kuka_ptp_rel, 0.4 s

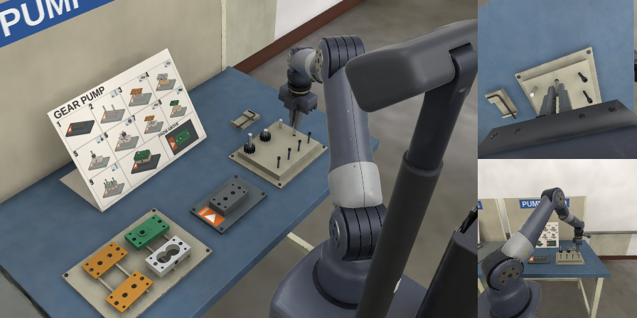R joints 39 54 63 0 63 -128, 496 -357 77, 0 0 -100, -100 2 0, 8. Torso joints 535. Base. Camera -222 700 1081, 49 -55 -67, -74 -68 2

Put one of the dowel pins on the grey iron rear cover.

PTP_REL {A1 -4.78, A2 -7.87, A3 10.13, A4 0.01, A5 -2.25, A6 4.78}
GRIP(0.0)
